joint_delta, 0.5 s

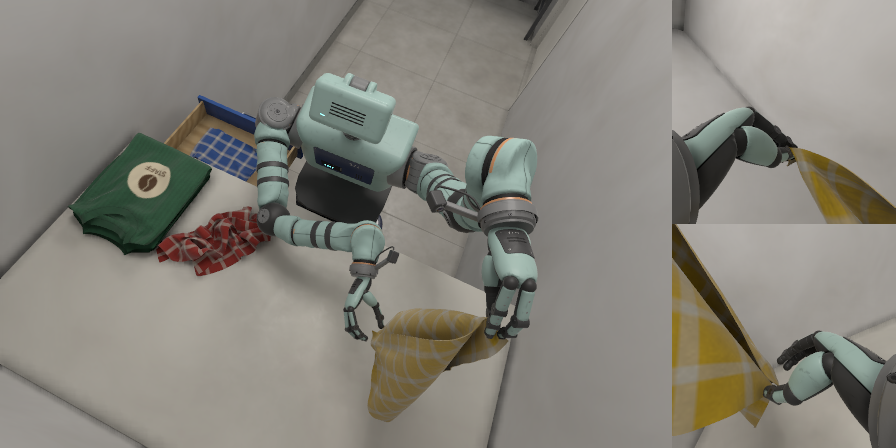R joints 97 -2 -43 82 30 -104 164, 582 231 1080, 54 76 -36, 83 -56 7, 34, tips 12 16 105, 18 63 106, 4 63 105. L joints 141 50 -33 45 53 -95 47, 628 316 1489, 73 24 -64, -61 -19 -77, 0, tips 11 -36 104, 18 -39 105, 3 -38 105. Torso joints 135. Base. Camera 787 141 1898, -45 -9 -89, -38 92 10

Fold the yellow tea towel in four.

R526504474453502545512501t500499500i500500500m500500500 L502499500498499500499500t507465478i496525485m502512493 B500500500
